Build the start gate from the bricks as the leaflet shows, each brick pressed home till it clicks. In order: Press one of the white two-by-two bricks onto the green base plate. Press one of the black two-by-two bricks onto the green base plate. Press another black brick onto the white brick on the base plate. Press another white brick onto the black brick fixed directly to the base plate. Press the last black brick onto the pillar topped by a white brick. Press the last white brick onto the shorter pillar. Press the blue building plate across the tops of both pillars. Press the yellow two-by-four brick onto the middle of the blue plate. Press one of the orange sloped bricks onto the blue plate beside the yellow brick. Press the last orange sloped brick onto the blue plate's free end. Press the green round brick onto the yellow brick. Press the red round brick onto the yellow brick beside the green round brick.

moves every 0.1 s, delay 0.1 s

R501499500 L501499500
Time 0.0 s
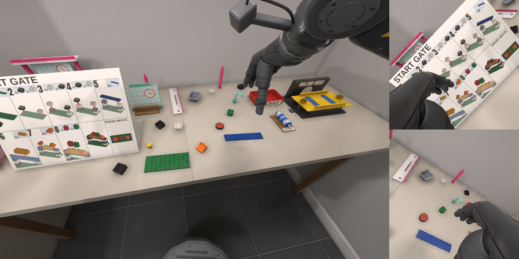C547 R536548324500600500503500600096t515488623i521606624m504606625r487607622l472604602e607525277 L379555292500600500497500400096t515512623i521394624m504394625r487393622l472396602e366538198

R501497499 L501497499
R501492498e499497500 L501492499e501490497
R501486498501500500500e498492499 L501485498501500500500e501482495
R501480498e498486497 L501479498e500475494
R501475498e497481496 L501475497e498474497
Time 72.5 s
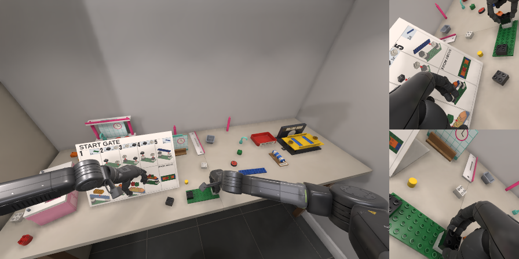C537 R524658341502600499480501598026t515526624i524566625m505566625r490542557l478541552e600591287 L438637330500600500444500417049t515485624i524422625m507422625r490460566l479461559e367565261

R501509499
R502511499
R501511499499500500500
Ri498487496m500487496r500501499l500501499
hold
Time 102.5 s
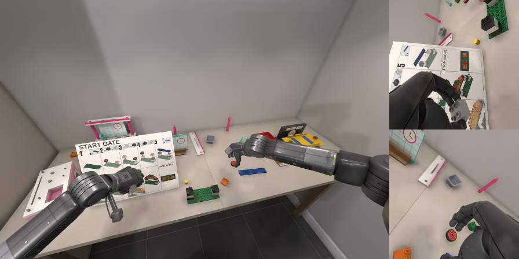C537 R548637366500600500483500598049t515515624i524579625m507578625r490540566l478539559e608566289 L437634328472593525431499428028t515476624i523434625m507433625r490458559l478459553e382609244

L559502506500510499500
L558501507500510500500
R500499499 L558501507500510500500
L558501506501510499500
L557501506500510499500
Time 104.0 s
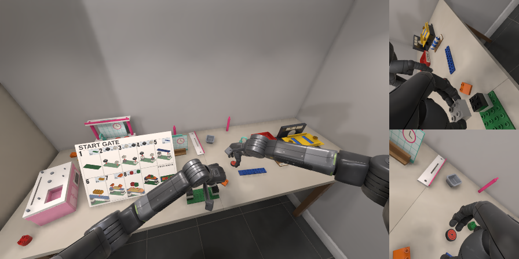C537 R548637365500600500483500598049t515515624i524579625m507578625r490540566l478539559e608566289 L521643339488593536404499471028t515476624i523434625m507433625r490458559l478459553e437620282

L503512500
hold
hold
hold
L499499499
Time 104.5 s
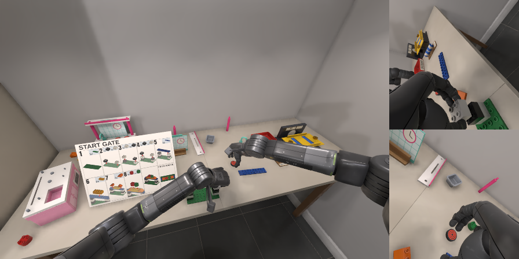C537 R548637365500600500483500598049t515515624i524579625m507578625r490540566l478539559e608566289 L525650340492593536403500478028t515476624i523434625m507433625r490458559l478459553e439620282

hold
L498499499
L497499499
hold
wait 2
L499503499t502491498i500505499m499503499
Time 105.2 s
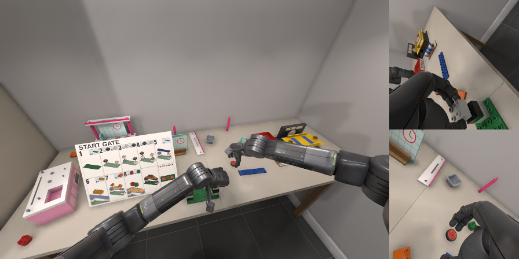C537 R548637365500600500483500598049t515515624i524579625m507578625r490540566l478539559e608566289 L525650339492593536403500478028t515476624i523434625m507433625r490458559l478459553e438620282

L498506499t502482496i499509498m499507498
L498507499t503473491i499514496m499511496r500499499
L498504500501499500500t503472491i498515496m500512496r500499498l500499499
L499503499i498516495m500513495l500499498
L499502499
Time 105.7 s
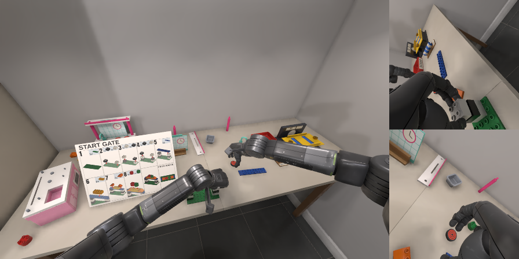C537 R548637365500600500483500598049t515515624i524579625m507578625r490540566l478539559e608566289 L524652340491593537403500477026t516474624i524434626m506433625r490458557l478459553e438621281

L499502499r500499499
hold
L499501499
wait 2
L499503499
L499506499
L499510499
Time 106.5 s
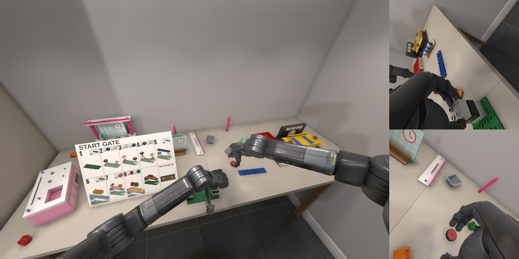C537 R548637366500600500483500598049t515515624i524579625m507578625r490540566l478539559e608566289 L524653340491593537403500477026t515475624i524435625m507434625r490457556l478458551e438621280

L498512499
L498510499t504471490m499512496
hold
hold
L498504499t502485496i499507498m500506498
L498499499t501500500i500501500m501500500
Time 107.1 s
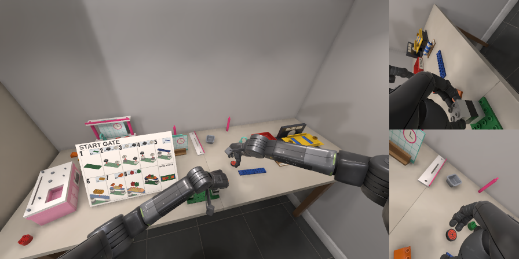C537 R548637366500600500483500598049t515515624i524579625m507578625r490540566l478539559e608566290 L525654340492592538403501477026t514475624i524435625m506434625r490457556l478458551e439621281

L498498499t500501500i500499500m500499500
Lt500501500i500499500m500499500
L498499499t500501500i500498500m500498500
Lt500502500i500498500m500497500
Lt500507500i500490500m500491500r500502503l501502502
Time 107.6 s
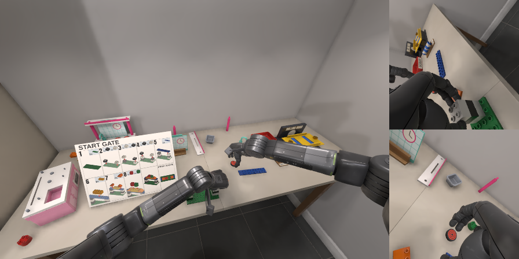C537 R548637365500600500483500598049t515515624i524579625m507578625r490540566l478539559e608566289 L524654339491593537403500477031t514478624i524433625m506432625r490457556l478458551e438621280

Li500490500m500491500r500501503l500501502
Lr500502507l501502505
Lt501502500
Li500499500r500500504
L500498499r500500502l500500502
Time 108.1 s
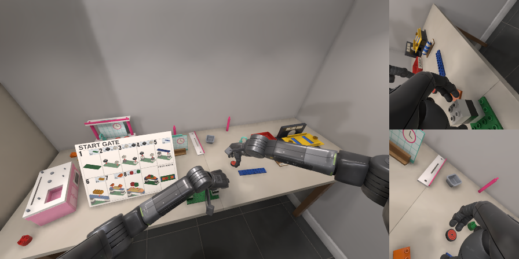C537 R548637365500600500483500598049t515515624i524579625m507578625r490540566l478539559e608566289 L524654340491593537403500477048t514485624i524422625m506422625r490459563l479461556e438621280

Lr500500502
Ll500500502
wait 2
Ri500501501
Rt500494501i498508502m499490495
Rt500484501i495517501m498474480
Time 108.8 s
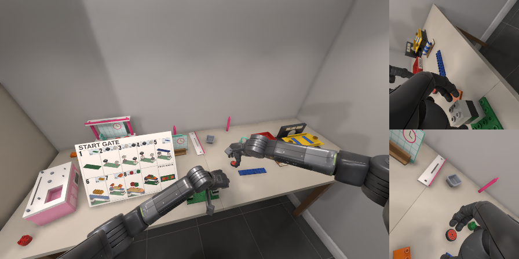C537 R548637365500600500483500598049t515515624i524579625m507578625r490540566l478539559e608566289 L524654340491593537403500477048t515485624i524422625m506422625r490459566l479461559e438621280

Rt501478500i495521499m499469461
Rt501480498i494517497m501479458
Ri496509497
Rm501499490
Rm500500497
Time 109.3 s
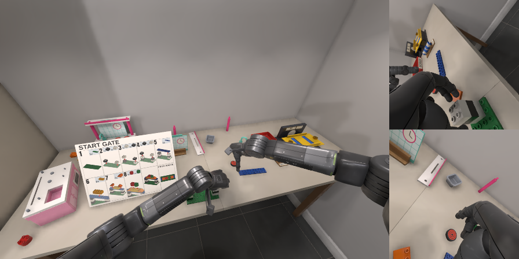C537 R548637365500600500483500598070t515489624i516604624m506544578r490540566l478539559e608566289 L524654340491593537403500477048t515485624i524422625m506422625r490459566l479461559e438621280

Rm500500498
Rt500505501i500499500 L499498500
R507503501t500511501i500493500 L499487499
R519510503500501500500t500514501i500489500 L498472499
R533517505500502500500t500512497i500491499 L488461498499498500500
R540521506500502500500t500511491i500490490 L473459498498495500500
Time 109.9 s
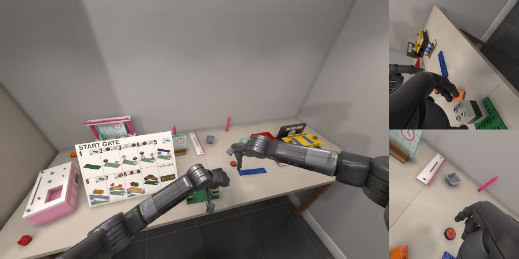C537 R551639366500600500483500599055t516499624i515594626m506544574r490540566l478539559e609567288 L524649340491593537403500477048t515485624i524422625m506422625r490459566l479461559e438620281

R543523507t500513483i500488482 L458465496497493499500
R543524507500501500500i501490485 L449471496497493499500
R541524507500502500500i500497493 L445476495496493499500
R539525506t499500499i499501500 L444478495496493499500
R532523506501502500500t500504500i500496498m500500499r500500499l500500499 L444479495497493499500
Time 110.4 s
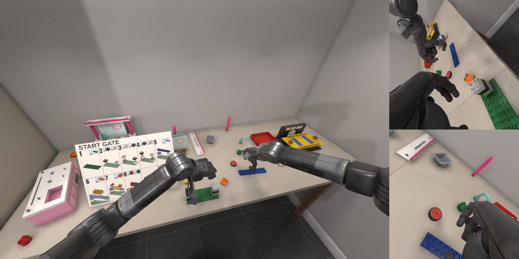C537 R572650370500600499486501599030t516516607i516577608m506544574r490540566l478539559e612570284 L505633338489594532406500467048t515485624i524422625m506422625r490459566l479461559e425617282

R524522504t500502499i500498499m501500500r500500501l501500500 L444479496497493499500
R513514502t501504499i501496499m500500499r500501500 L445478496497493499500
R506507500500501499500t501500499i500501500m500500501 L444478495496492499500
Ri500501500 L445479495496493499500
L444479495497493499500
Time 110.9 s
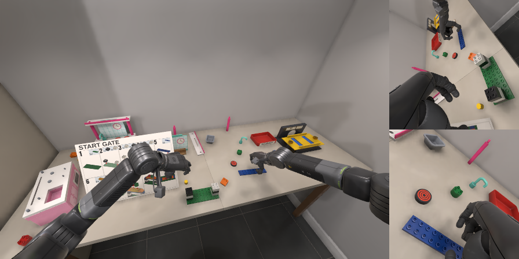C537 R583660372499600500488500599025t516519607i516575607m506544574r490541566l479539559e612574283 L478623336488596525410500456048t515485624i524422625m506422625r490459566l479461559e405613276

Rr500500501 L445479495497493499500
R499498499 L445478495497492498500e467484481
L445478496497493498500e469483479
L445479495497493498500e470481478
L445478495497493499500
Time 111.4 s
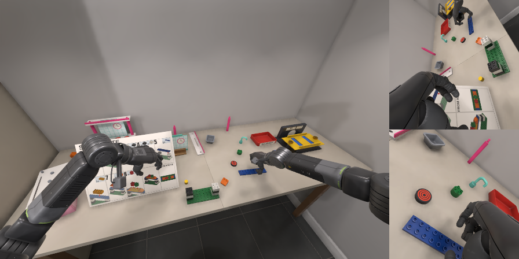C537 R583659372500600500488500599027t516518606i516576607m506544575r490541566l479539559e612574283 L451613334488597519416501445048t515485624i524422625m506422625r490459566l479461559e388605267

L445479495497493499500
L446479496497493498500
L446479496497493498500
L445478495498492498500e482481478
L445478495498493498500e486484481
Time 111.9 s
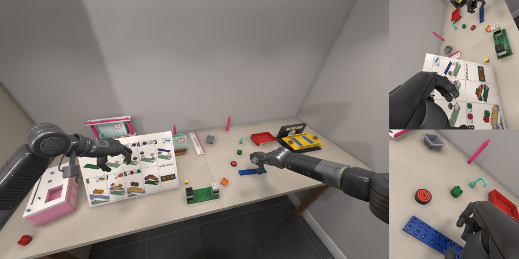C537 R583659372500600500488500599027t516518606i516576607m506544575r490541566l479539559e612574283 L424602332490599513424500436048t515485624i524422625m506422625r490459566l479461559e374593255

L445478495498493498500e489485484
L446478495497493499500e490484487
L445478495497493499500
L445479495497493498500
L446479494498493498500
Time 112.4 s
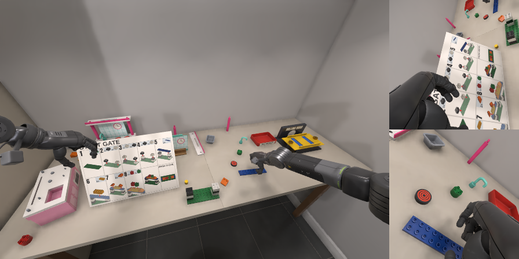C537 R583659372500600500488500599027t516518606i516576607m506544575r490541566l479539559e612574284 L397592330492599508432500427048t515485624i524422625m506422625r490459566l479461559e369586248

L446478494498492498500
L446478495498492498500
L446477495498493498500
L447478495498493498500
L449479495498493498500
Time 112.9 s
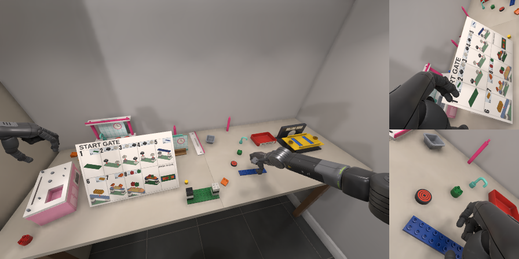C537 R583659372500600500488500599027t516518606i516576607m506544575r490541566l479539559e612575284 L370582327496600504442501419048t515485624i524422625m506422625r490459566l479461559e366577246

L455482495498493498500
L463484496498493498500
L477490497499495499500
L490494498500497500500
hold
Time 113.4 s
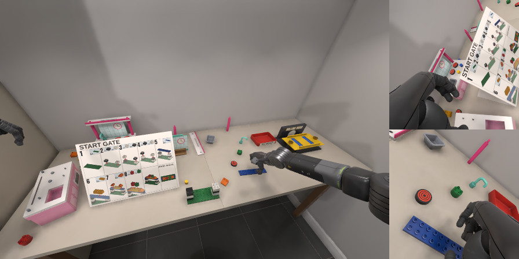C537 R583659372500600500488500599027t516518606i516576607m506544575r490541566l479539559e612575284 L350574326500600500451500413048t515485624i524422625m506422625r490459566l479461559e363563246

hold
hold
hold
L502499499
L503499499
hold
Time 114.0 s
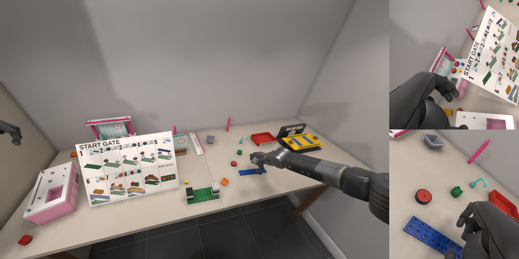C537 R583659372500600500488500599027t516518606i516576607m506544575r490541566l479539559e612575284 L349574325500600500452500412048t515485624i524422625m506422625r490459566l479461559e363563245

hold
hold
R501509499
R501518499
R500524499
R500521500
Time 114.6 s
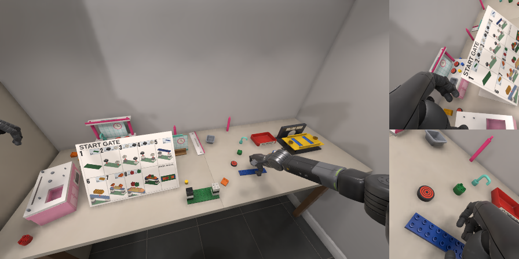C537 R583664372500600500488500599027t516518606i516576607m506544575r490541566l479539559e611576284 L349574326500600500452500412048t515485624i524422625m506422625r490459566l479461559e363563245

R501518500
R501513500
R501508499
R501504499t500503500i500497500
Rt500505500i500495501
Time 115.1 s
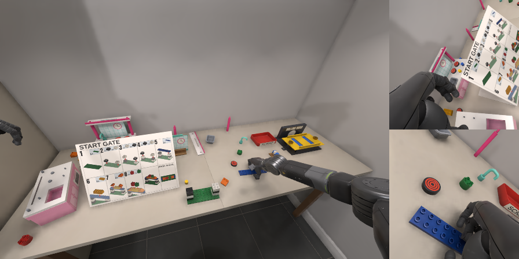C537 R583671372500600500488500599027t516518606i516576607m506544575r490541566l479539559e608581285 L349574326500600500452500412048t515485624i524422625m506422625r490459566l479461559e363563245

hold
Ri500495501
R501501498i500495500
Ri500495500
Rt501503500i501495500
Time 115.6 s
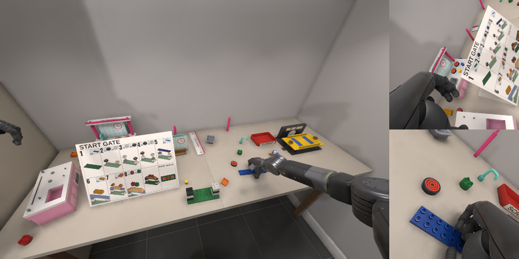C537 R583671372500600500488500599018t516523606i517568607m506544575r490541566l479539559e608581286 L350574326500600500452500412048t515485624i524422625m506422625r490459566l479461559e363563245

Rt500499500i500500501
Rt500502499i500499499m500500499r500500499
Rt500504498i500496498m500500497r500500497l500500498
Rt501506498i501495498l500500497
Rm500500497r500500497
Ri501493499m500500497r499500497l501500497
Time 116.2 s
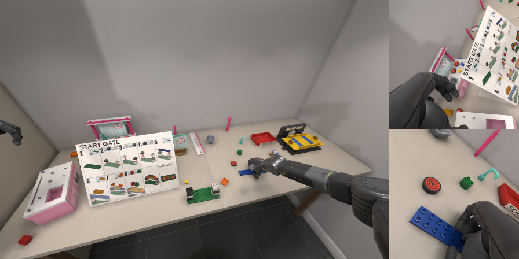C537 R583671372500600500488500599016t517525606i517567607m506544572r491540564l479539557e608581286 L350574326500600500452500412048t515485624i524422625m506422625r490459566l479461559e363563245

Rt500505499m500500497
R500492499m500500497r500500497l501501498
R498478498m500500497l500500498
R490464495m500500497r500501497l500500498
R477458488500499500500 L501498499
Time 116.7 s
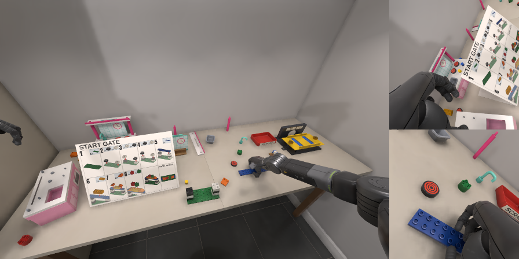C537 R582666372500600500488500599016t517525607i517567608m506544567r490540560l479539553e609579285 L349574325500600500452500412048t515485624i524422625m506422625r490459566l479461559e363563245

R464462482i501494497m500500497r500501498l500501499
R456470478500498500500
R451479476m500501498r500501498l500501499
R450485475
R448488475500499501500
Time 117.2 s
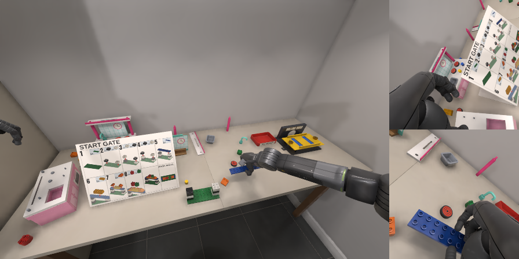C537 R563651363501600500486500599016t517525607i517567608m506544563r490542557l479540552e614573282 L349574326500600500452500412048t515485624i524422625m506422625r490459566l479461559e363563246

R448491474t500505497r499501499l500501499
R448492475e485504514
R449492474499499500500
R449492475499498500500
R448493474
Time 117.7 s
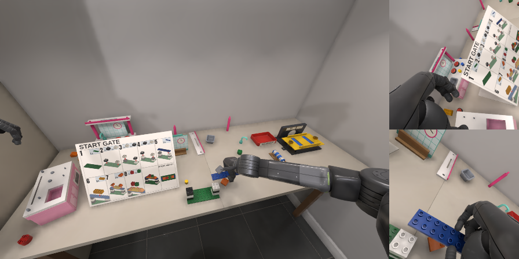C537 R537647350500600500485500599016t517525607i517567608m506545563r490543556l478541551e608575287 L350574326500600500452500412048t515485624i524422625m506422625r490459566l479461559e363563246

R449496475500498500500
R451498475
R457503478
R467509483500499500500
R479511489
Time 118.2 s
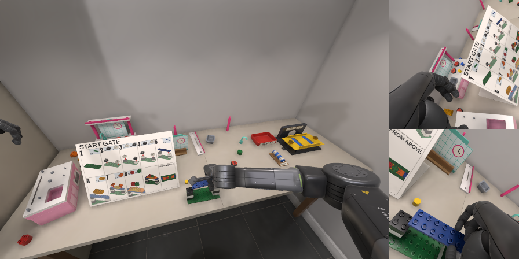C537 R513646339500600500483500598016t517525607i517567608m506545563r490543556l478541551e595580295 L350574326500600500452500412048t515485624i524422625m506422625r490459566l479461559e363563245

R492506495
R499501499500500501500
hold
hold
R501499499
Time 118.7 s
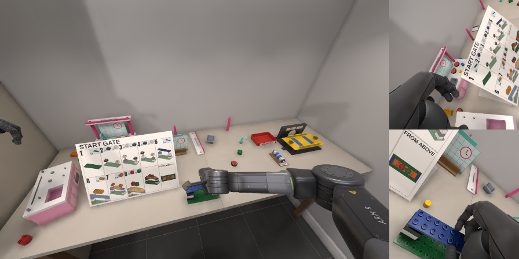C537 R509649337500600500482500598016t517525607i517567608m506545563r490543556l478541551e591583297 L350574326500600500452500412048t515485624i524422625m506422625r490459566l479461559e363563245

hold
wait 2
R501501500498500504500
R501503501497499507500
R501504501496499510500
R501504501496499509500
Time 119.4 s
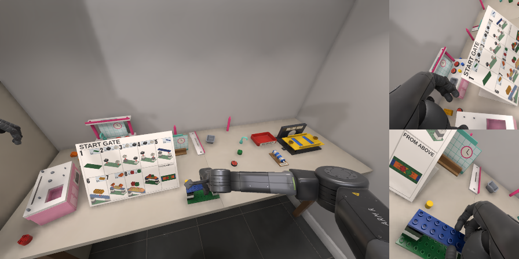C537 R509650337494600497481502598016t517525607i517567608m506545563r490543556l478541551e592583296 L350574326500600500452500412048t515485624i524422625m506422625r490459566l479461559e363563245

R501504500497500506500
R501505500
R500505499
R500504499
R501503499
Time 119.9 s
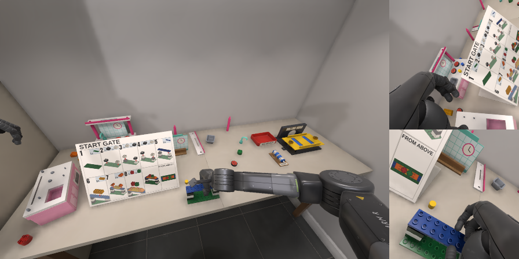C537 R509652337487599494481504598016t517525607i517567608m506545563r490543556l478541551e595585294 L350574326500600500452500412048t515485624i524422625m506422625r490459566l479461559e363563245

R502503500
R502503500
R501502500
hold
hold
R501501499t500503499i501495498
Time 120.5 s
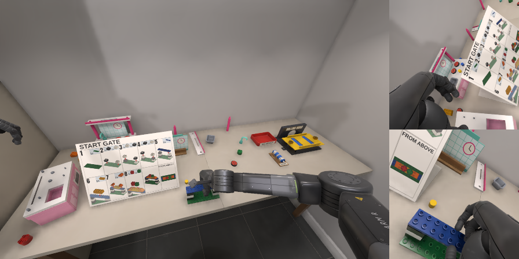C537 R509653338487599494481503598016t517525606i517567608m506545563r490543556l478541551e594586294 L350574326500600500452500412048t515485624i524422625m506422625r490459566l479461559e363563246

R501500499t500501500i500498500
Rt500499500i500501500
R501499499t500498500
R501494499t500497500i500502500
R501489499t500504499i500497499m500499511r500497510l501498509
R501486500t501512497i502489496m500499509r500498508l501498507
R500487499t502519493i503484492m500500503r500500503l501500503
R498491499502500497500t500498501i500500501m500500503r500500503l500500503
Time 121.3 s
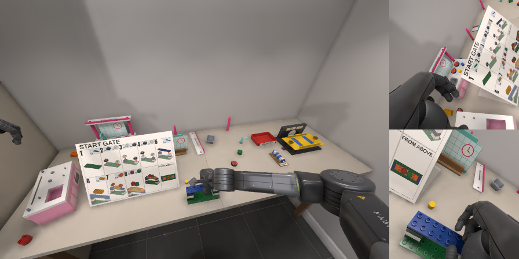C537 R509650337487599494481503598011t517528605i518564606m506543571r490540563l479539557e595584294 L350574326500600500452500412048t515485624i524422625m506422625r490459566l479461559e363563245

R495496498503500493500t499497503i499501504
R493499498504500491500t499501504i499500505
R492499498504500491500t500502501
R487501497503500494500t500503500
R481501495t501502498i501496498l500500499
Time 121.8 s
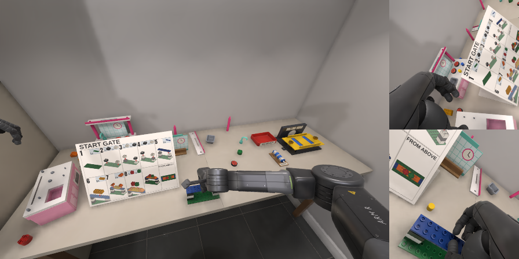C537 R507648337497600499481501598001t517535607i518558608m506543574r490540566l478539560e589583297 L350574326500600500452500412048t515485624i524422625m506422625r490459566l479461559e363563245

R477502494t501509495i502491495m500500498r500500498l500500498
R477502495t500501500i500500501m500500501r501500500l501500500
R481501496t500502500i500498500m500500499r500500499l501500500
R487501497t499498502i499504502m500500501r500500501l500500501
R493502498
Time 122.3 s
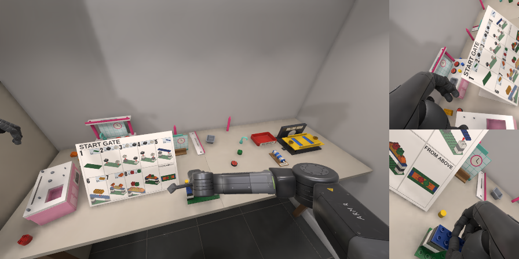C537 R496650335500600500481500598000t518539605i519554607m506543574r490540565l479539559e579586300 L350574326500600500452500412048t515485624i524422625m506422625r490459566l479461559e363563245

R498504499
R501506500t500499501
R502508499
R501509499
R501512499
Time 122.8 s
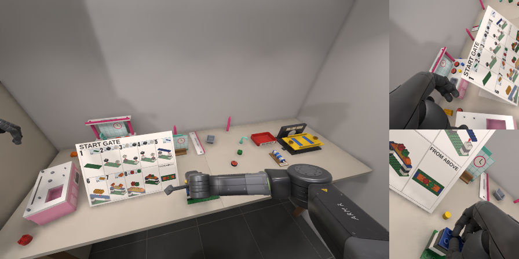C537 R494652335499600500481500598000t517538606i519556607m507543574r490540566l478539560e577587301 L350574326500600500452500412048t515485624i524422625m506422625r490459566l479461559e363563246

R501514499
R502515498
R502515498t500498503i499502502
R502514498t501495504i499505503
R502509498t501494505i499505504
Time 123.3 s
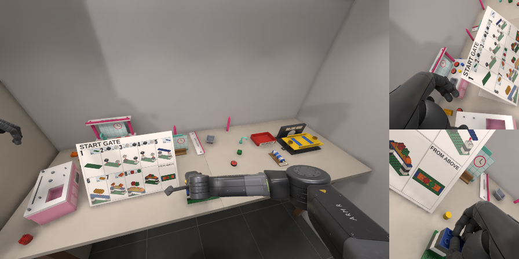C537 R494653336499600501481499598000t517539604i519556606m507543574r490540566l478539560e577588301 L350574326500600501452500412048t515485624i524422625m506422625r490459566l479461559e363563246

R502503498t501493505i499506504
R502496498t501492506i499507505
R504490499t500492505i498506504
R514489501t500494503i499504502
R525489504t500499500i500499499
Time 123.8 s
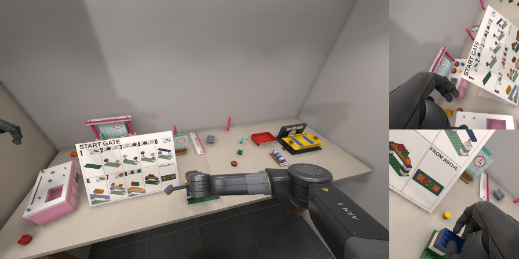C537 R495650335500600500481500598006t518531609i517562610m507543574r490540566l478539560e578587300 L350574326500600500452500412048t515485624i524422625m506422625r490459566l479461559e364563245

R539493506t500503498i501497498
R547496508
R551500509t499503498
R550502509t500502499
R541505507
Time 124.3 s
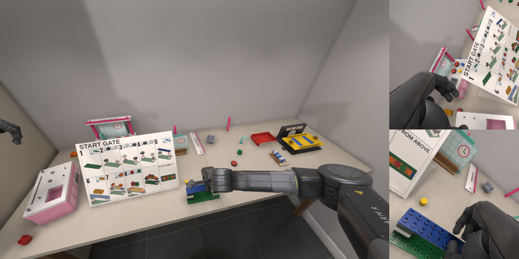C537 R515649339499600500481500598003t517534607i518560608m507543574r490540566l478539560e593582296 L350574326500600500452500412048t515485624i524422625m506422625r490459566l479461559e363563245

R528508505 L501499499
R515509502
R506509501
R501510499500500499500
R501513499t500500499i500499500
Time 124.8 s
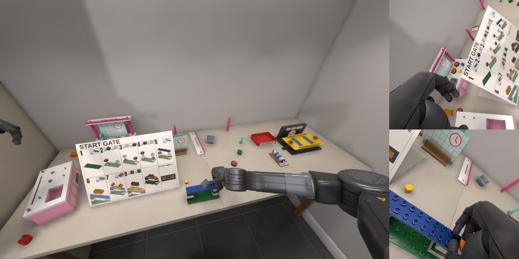C537 R525652341499600500481500598001t518535606i519559607m507543574r490540566l478539560e602580291 L350574326500600500452500412048t515485624i524422625m506422625r490459566l479461559e363563246

R501514499t500502499i500497499m500500498r500500498l501500498
R501516498t501505499i501495499m500500497r500500497
Rt501505499i500495500m500500497r500500497l501500497
R501513496m500500497r500500497
R501507495t500501501i500498502m500500497r500500497l501500498
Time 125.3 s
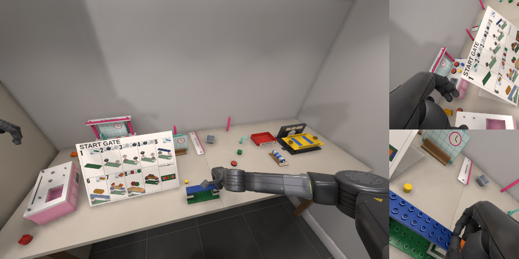C537 R525654342499600501481499598000t518540602i520554602m507543571r490540563l479539557e601582291 L350574326500600500452500412048t515485624i524422625m506422625r490459566l479461559e363563246

R501500494t500499502i499500503m500500497r500500497l500500498
R501493495t500498503i499502504m500500497r500500497l500500498
R501487497i499503503m500500497l500500498
R501479499t500495503i499505503m500500503r500500504l500500503
R501476499i499505502
